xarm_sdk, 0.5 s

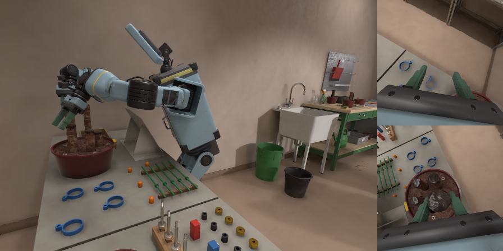R 607 75 1087, -5 49 -87, 100 9 0, 45. L 564 369 1076, 52 37 -77, 57 -82 -1, 64. Base. Camera 271 1249 1301, -24 -94 -25, -97 24 4
right.set_servo_cartesian([607.4, 75.2, 1087.0, 180.0, -29.7, 95.4])
right.set_gripper_position(349)
left.set_servo_cartesian([564.2, 368.7, 1076.5, -179.6, -40.1, 34.8])
left.set_gripper_position(498)
base.move(0.0, 0.0, 0.0)

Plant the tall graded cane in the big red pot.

right.set_servo_cartesian([607.0, 74.7, 1030.4, 180.0, -29.8, 95.3])
right.set_gripper_position(273)
left.set_servo_cartesian([564.0, 368.6, 1076.4, -179.5, -40.1, 34.8])
